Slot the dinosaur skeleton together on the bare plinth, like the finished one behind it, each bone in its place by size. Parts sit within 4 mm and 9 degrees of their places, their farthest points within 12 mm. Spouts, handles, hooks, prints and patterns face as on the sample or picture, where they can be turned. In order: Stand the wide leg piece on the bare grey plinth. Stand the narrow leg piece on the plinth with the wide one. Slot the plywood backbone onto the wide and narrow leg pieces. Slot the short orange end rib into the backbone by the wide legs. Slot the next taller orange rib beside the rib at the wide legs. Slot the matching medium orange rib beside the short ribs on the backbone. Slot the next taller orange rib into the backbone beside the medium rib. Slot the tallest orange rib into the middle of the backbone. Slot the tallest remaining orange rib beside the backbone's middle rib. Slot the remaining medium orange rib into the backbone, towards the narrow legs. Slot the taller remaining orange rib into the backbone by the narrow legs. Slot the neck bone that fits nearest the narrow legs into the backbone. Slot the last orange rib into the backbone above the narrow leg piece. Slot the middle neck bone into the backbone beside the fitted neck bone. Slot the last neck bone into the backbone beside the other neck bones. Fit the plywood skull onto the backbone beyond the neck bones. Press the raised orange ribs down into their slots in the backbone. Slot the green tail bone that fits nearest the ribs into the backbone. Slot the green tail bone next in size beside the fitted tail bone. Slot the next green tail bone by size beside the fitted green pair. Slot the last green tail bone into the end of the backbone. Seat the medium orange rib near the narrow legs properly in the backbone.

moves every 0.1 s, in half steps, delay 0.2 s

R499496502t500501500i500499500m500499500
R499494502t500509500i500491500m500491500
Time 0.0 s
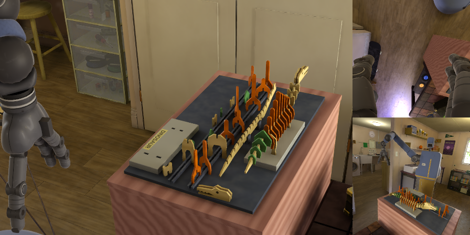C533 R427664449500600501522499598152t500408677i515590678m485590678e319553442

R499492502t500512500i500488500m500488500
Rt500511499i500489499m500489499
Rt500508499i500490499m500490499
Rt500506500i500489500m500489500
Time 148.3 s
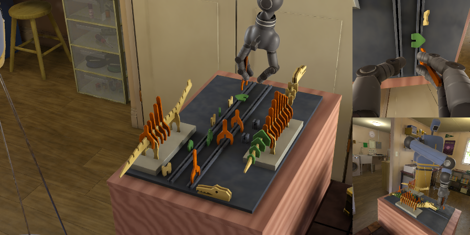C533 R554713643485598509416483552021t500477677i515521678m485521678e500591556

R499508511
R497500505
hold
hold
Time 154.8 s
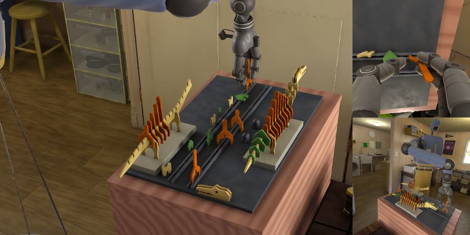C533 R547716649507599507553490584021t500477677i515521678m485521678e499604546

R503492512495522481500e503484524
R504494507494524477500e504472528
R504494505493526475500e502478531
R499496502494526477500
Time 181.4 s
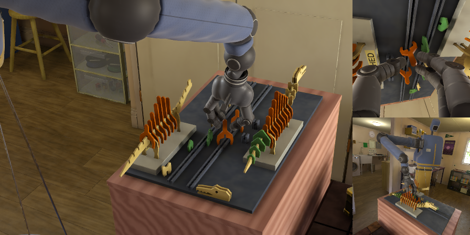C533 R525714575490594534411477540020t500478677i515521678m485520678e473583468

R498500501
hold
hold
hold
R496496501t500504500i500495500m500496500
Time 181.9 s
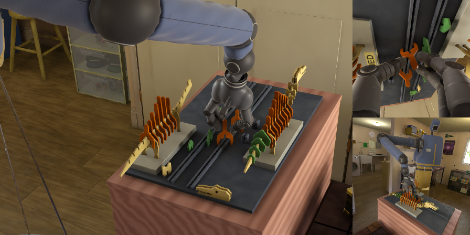C533 R525715575491594534411477540020t500478677i515521678m485520678e473584468

Rt500505500i500494500m500495500
Rt500505500i500494500m500495500
Rt500505500i500494500m500495500
Rt500505500i500494500m500495500
Rt500505500i500494500m500495500
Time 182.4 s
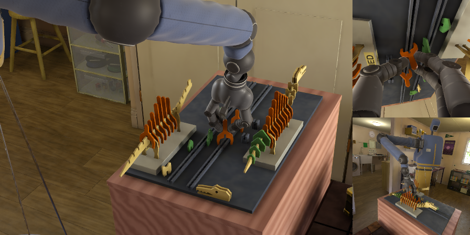C533 R525715575491594534411477540008t500484677i515514679m485515678e473584468

Rt500500499i500499499m500495500
Rm500495500
Rt500505498i500494498m500498499
Rt500509497i500491497m500497498
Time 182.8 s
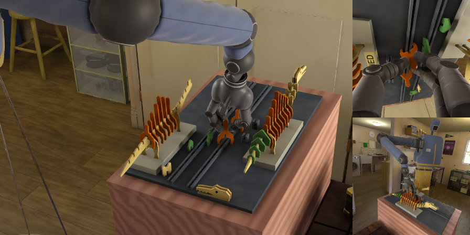C533 R525715575491594534411477540004t500485677i515513679m485509678e473584468

Rt500511496i500490496m500496497
Rt500509497i500489496m500497498
hold
hold
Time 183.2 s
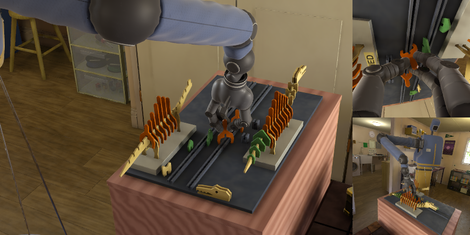C533 R525715575491594534411477540000t500488676i515513679m485505676e473584468

R498488501
R498478501
R497462503
R491446505500502500500e493474491
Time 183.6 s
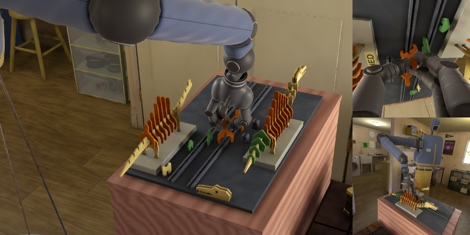C533 R525713575491594534411477540000t500488676i515513679m485505675e472583467

R477428508500508500500e484468482
R461418515498516501500e478474473
R438424522498528501500e470484469
R419438531499538502500e472488468
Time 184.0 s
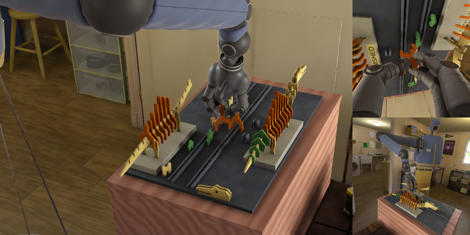C533 R521699576493594534414477546000t500488676i515513679m485505675e469577463

R402456536497544503500e478496475
R397474539497548503500e487500485
R404498535499544502500e494512493
R423508530501536502500e503510503
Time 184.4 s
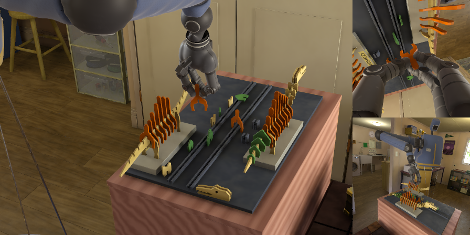C533 R501689583504595532434478572000t500488676i515513679m485505675e464575458

R444528522499526504500e508520506
R465538514501516504500e505524505
R481534505501508502500
R492516502
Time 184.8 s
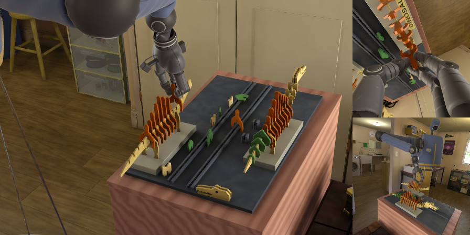C533 R489695587509595531451477584000t500488676i515513679m485505675e466579460

R496510501
hold
hold
hold
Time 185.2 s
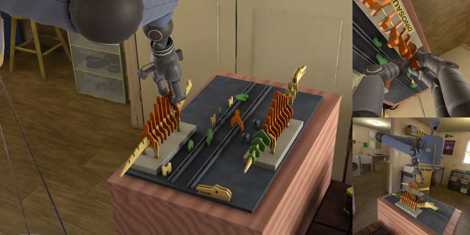C533 R488698588509595531452477585000t500488676i515513679m485505675e467580460

R498498501500498500500
R498504499502496501500t500507497i500487495
R498508499503496503500
R498508499
R498508501
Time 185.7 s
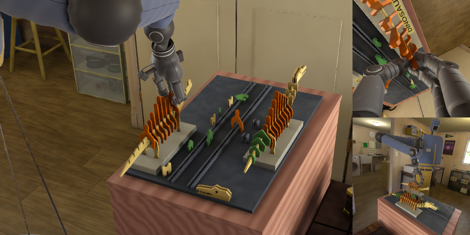C533 R488699587507594532450475583000t500488676i515513679m485505675e466581459

R499508502
R498510501
R498512501
R498512501
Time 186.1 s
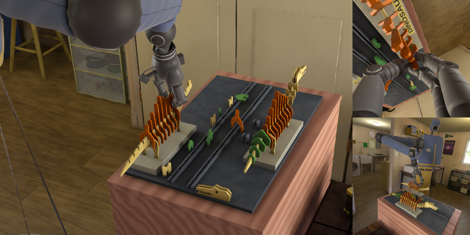C533 R488701587507594532450475583000t500488676i515513679m485505675e466582459

R498512501
R496512501
R497510503
R499510502499498498500
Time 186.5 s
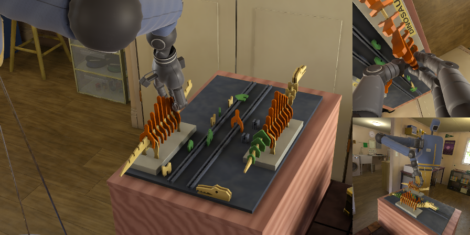C533 R488703587506594532450475583000t500489676i515513679m485505675e466583459

R498512501500496500500
R496510501500496500500
R496506501
Rt500505498
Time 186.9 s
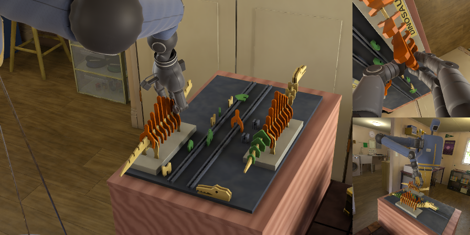C533 R489705587506594533448475582000t500489676i515514679m485505675e466584460

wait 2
R496502501t500503499i500492497
R496500501t500501500i500498499
R497500503t500499500i500501500m500501500
Rt500498500i500502500m500503500
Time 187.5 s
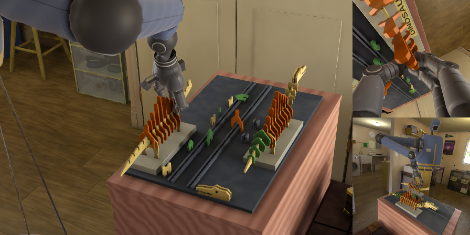C533 R489705587506594532448475582000t500488676i515514679m485505675e466584460

R496498501t500496500i500503500m500504500
R496496501t500495500i500504500m500507501
R497490503t500495500i500502499m500508502
R499480502i500502499m500508502
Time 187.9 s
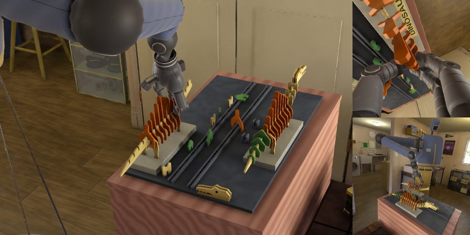C533 R489705587506594532448475582006t500484676i515518680m485509676e466584460

R501466502500496500500t500489501i500509499m500515502e496482495
R501454504499492498500t500487501i500512499m500516501
R506452507499484498500
R510460507499474498500
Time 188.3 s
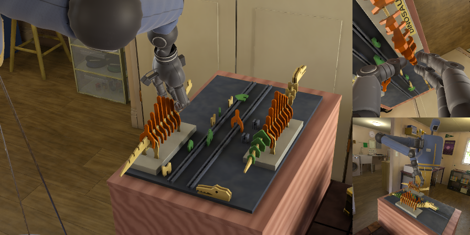C533 R489699587506594533446475580028t500474677i515525678m485524678e466581459

R520474511501464496500t500498500
R525490514501456496500m500501500e512488513
R527496515503450495500e516488518
R528496517503446495500
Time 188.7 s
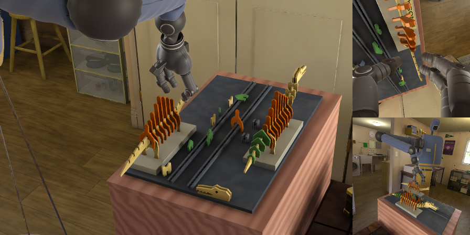C533 R493693589499594534426477563039t500469677i515530678m485530678e467577461

R527496515503446495500
R528498517505446495500
R527496515505446496500
R527498515505448496500e529486544
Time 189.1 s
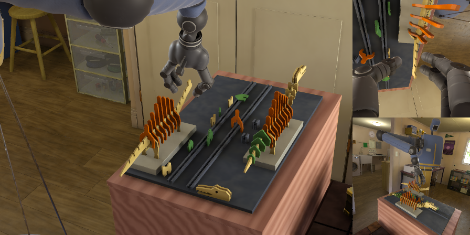C533 R500693593488593534406478527039t500468677i515530678m485530678e472575468

R528498517505448496500e532480547
R528496517505446496500
R528496517505446496500
R528498517506446498500
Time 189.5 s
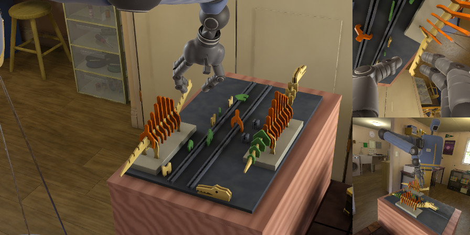C533 R506693596476592531403480486039t500468677i515531678m485530678e479571478

R528502517504446499500
R528512519504446499500e541482588
R526526518504452501500e538490585
R521540515504458501500e535504586
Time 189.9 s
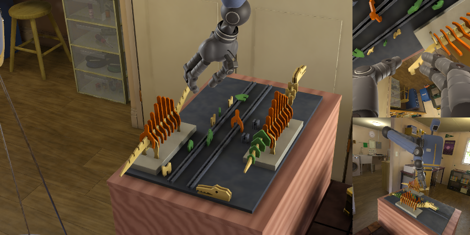C533 R512695599465591523417482447039t500468677i515531678m485530678e487568495

R515558510502468499500
R510568507502476499500
R505564503502486499500
R501552502
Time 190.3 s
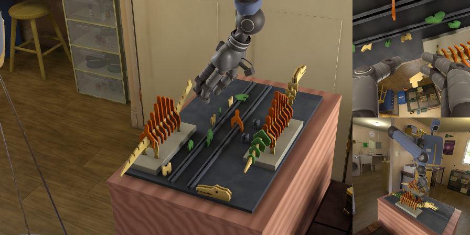C533 R517707601459590516434483427039t500468677i515531678m485530678e494571511

R498534501
R496518501499500498500
R497506503
hold
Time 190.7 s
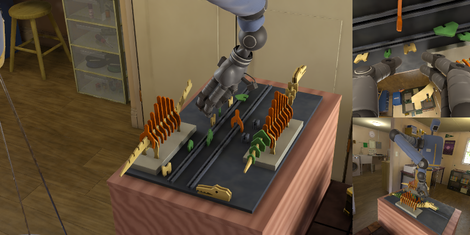C533 R517716601458590515436483425039t500468677i515531678m485530678e495576513

hold
R498498501
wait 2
R498500501
R499504502
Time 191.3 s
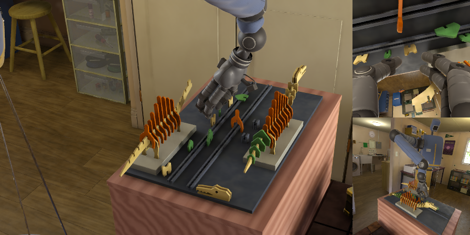C533 R517716601459590515436483425039t500468677i515531678m485530678e495577514

R499510502
R498516501
R498518501
R498516501
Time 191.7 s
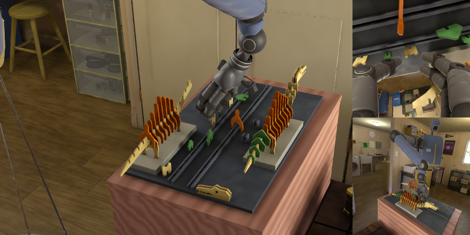C533 R517719601459590515436483425039t500468677i515531678m485530678e495578514

R496512501
R496506501
hold
hold
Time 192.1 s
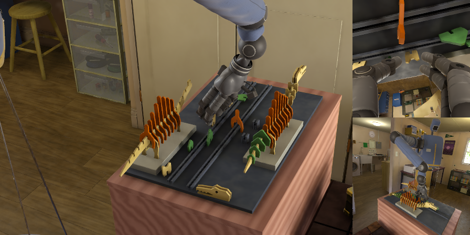C533 R517722602459590515436483425039t500468677i515531678m485530678e496580515

Rt500509500i500492500m500492500
Rt500512500i500488500m500488500
Rt500506500i500489500
Rt500502500i500499500m500495500
Rt500504499i500498499m500500499
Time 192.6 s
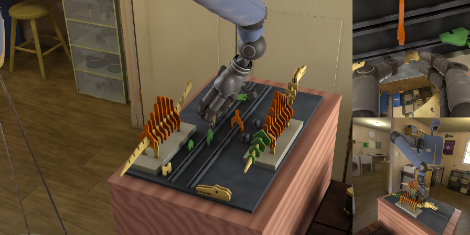C533 R517723601459590515436483425024t500477677i515523678m485522678e496580515

Rt500508497i500496498m500499499
Rt500510496i500492497m500496498
Ri500491497
Ri500490497
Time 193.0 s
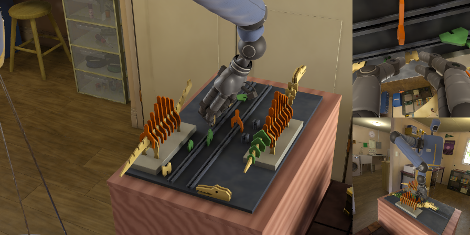C533 R517723601459590515436483425020t500479676i515524679m485519677e496580515

Rt500507498
hold
hold
R498490501
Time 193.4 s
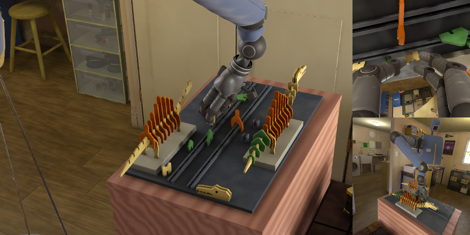C533 R517723601459590515436483425018t500480676i515524678m485515676e496580515

R496480501
R494466502500496500500
R492450502500490500500e502464508
R488432501498482501500e503462510
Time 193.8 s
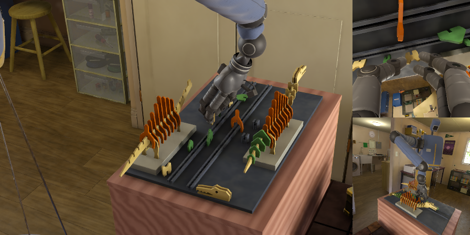C533 R517719601459590515436483425018t500480676i515524678m485515676e495578514

R482420501498474501500e501464512
R473420501498462501500e504452530
R466428499496452501500e506438552
R465444500496448501500e507438569
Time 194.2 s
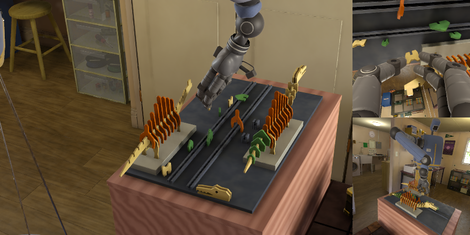C533 R513703601457590506452483414018t500480676i515524678m485515676e495568516

R463458500496444501500
R461474501496442501500
R460486499496442501500
R462494496496444499500
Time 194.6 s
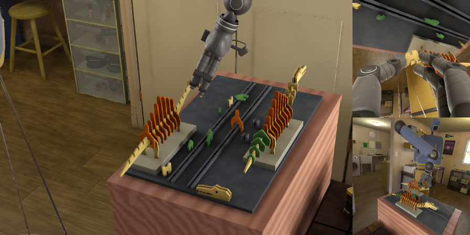C533 R506694600459590487491482402018t500480676i515524678m485515676e496554530

R460498497496444499500
R458498497496444499500
R461496501498446499500
R465498500498450499500
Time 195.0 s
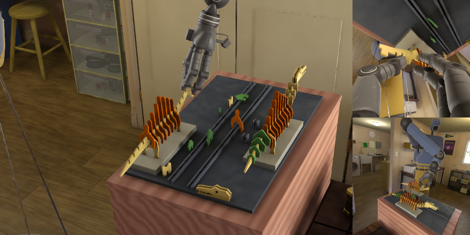C533 R498694598469590469533479408018t500480676i515524678m485515676e495547543

R468498498498458499500e495478547
R475502499498468499500t500506498i500489496
R481506499499478498500
R490510501500488500500
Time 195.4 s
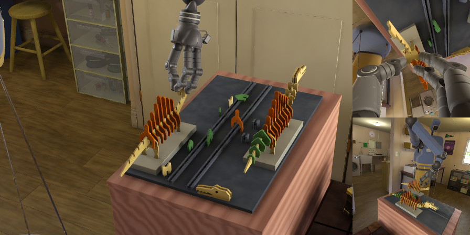C533 R492694597482590459561478424018t500480676i515524678m485515676e494542553

R494512500500494500500
R496508501
hold
hold
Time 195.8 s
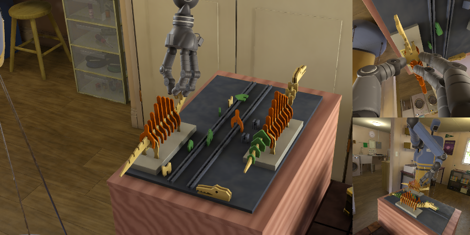C533 R491697597484590458565478428018t500479676i515524678m485515676e495543554

hold
R498504501501498502500
R498510501503496503500
R498512501
R498510501
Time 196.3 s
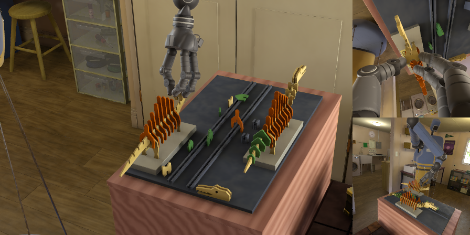C533 R491698597484590459567479428018t500479676i515524678m485515676e495544554

R499506502
hold
hold
hold
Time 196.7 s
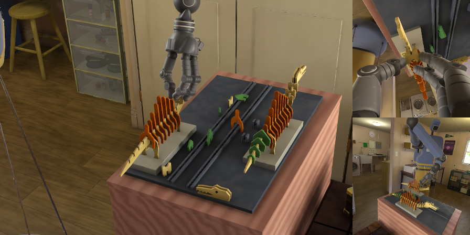C533 R491700597484590459567480428018t500479676i515524678m485515676e495546554

R498504501
R498508501499500498500
hold
hold
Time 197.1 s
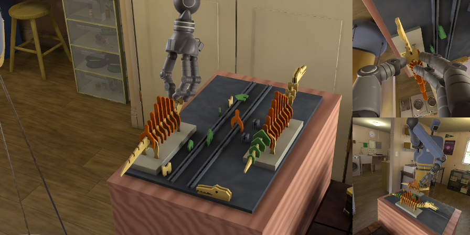C533 R491701597484590459567479428018t500479676i515524678m485515676e495546554

hold
R496502501501496496500
R496504501502492493500
R496506501
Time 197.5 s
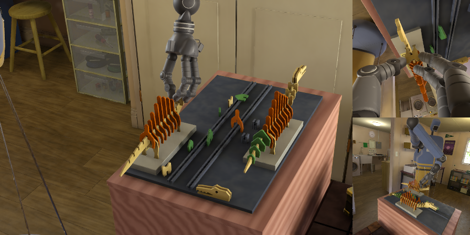C533 R491702597486590459567479429018t500479676i515524678m485515676e495546554

R498506501
hold
hold
hold
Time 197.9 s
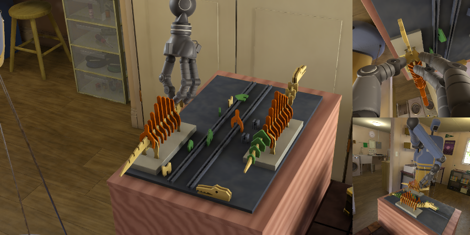C533 R491703597488591460568478430018t500479676i515524678m485515676e496547555

R498500501504500499500
R498504499506500498500e506520463
R498506499506500498500e508532462
R498506499e506530477
